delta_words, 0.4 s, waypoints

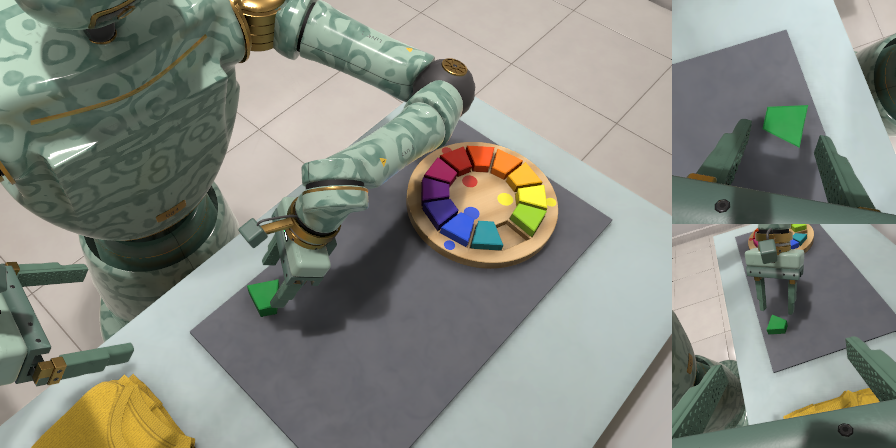R -256 588 282, 64 63 43, 59 -5 -80, 110. L -87 762 418, -41 91 -10, -23 0 97, 60. Base. Camera 1600, 0 83 56, 100 0 0

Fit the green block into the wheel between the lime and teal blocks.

R right 0 L left 16 down 37 near 3 B500500500
